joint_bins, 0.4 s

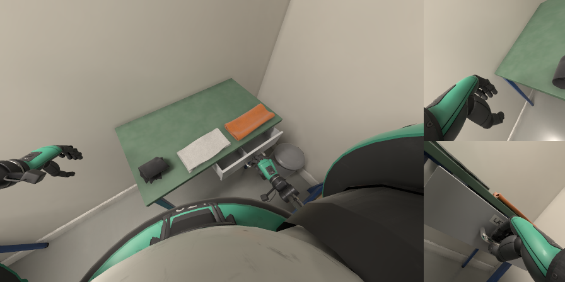R joints -26 15 7 72 -26 35 35, 321 -317 701, 60 12 -79, 78 15 61, 2, tips 15 39 123, 21 55 124, 4 57 125, -13 60 123, -28 59 110. L joints 9 104 -46 118 38 -12 55, 387 401 949, 9 -1 -100, -98 18 -9, 44, tips 15 -17 124, 21 -76 125, 4 -77 125, -12 -77 122, -28 -79 109. Torso joints 372. Base. Head -14 56. Camera 79 -17 1416, 52 -14 -84, -25 -97 1

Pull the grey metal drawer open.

84 105 152 164 138 104 120 8 128 123 130 128 129 129 128 130 129 128 128 128 128 130 128 128 128 128 128 128 128 128 117 128 128 128 128 128 128 128 128 128 128 128 128 128 128 128 128 128 128 128 128 128
